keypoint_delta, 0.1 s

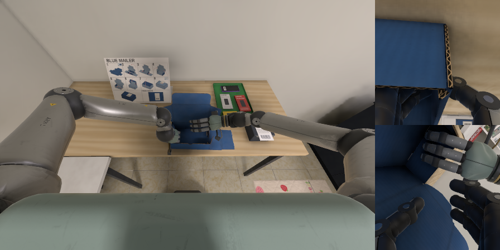R 36 562 378, -94 34 10, -31 -67 -68, 34, tips 0 -27 145, 23 25 147, 0 25 147, -23 25 147. L -93 662 356, 0 91 40, -100 -2 3, 7, tips 0 12 143, 23 -14 146, 0 -13 145, -23 -12 145. Base. Head 0 56. Camera 697, 0 83 56, 100 0 0

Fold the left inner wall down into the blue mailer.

R463495507505510483506515518t500513496i500494498m500493498r500493498 L500501500508501499494501500t500479489i500515494m500512495r500512495 B500500500
